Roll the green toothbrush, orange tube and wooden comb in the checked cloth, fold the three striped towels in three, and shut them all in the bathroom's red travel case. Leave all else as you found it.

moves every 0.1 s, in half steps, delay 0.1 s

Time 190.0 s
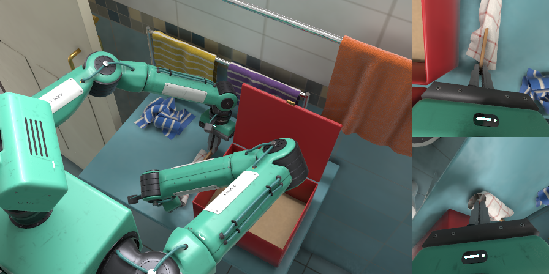C555 R475821420522591535455478586003e541723389 L502815461484595474418502558007e427725461

hold
hold
R497498497 L498496499
R494498493497500501500 L499494502
R492496490495500502500 L500494504
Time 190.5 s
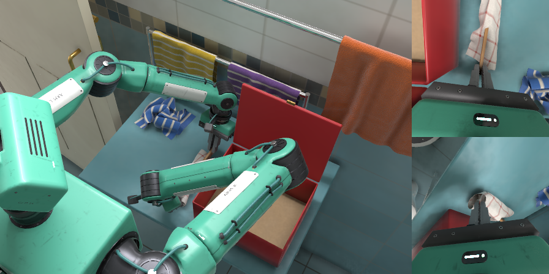C555 R474820420522591535455478587003e541723389 L502815461484595474418502558007e427725461

R490496489495500502500 L500494504
R492496490497500503500 L501492503
R492496490496500505500 L499492502
R492496490 L498492504
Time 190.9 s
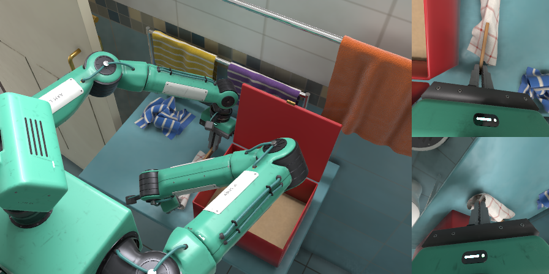C555 R473820418520593531456480587003e541723389 L502814462484595474418502558007e427725460

R492496490495500502500 L498492504
R493496492495500502500 L499490502
R493494492497500503500 L499490502
R493494490497500503500 L499492502
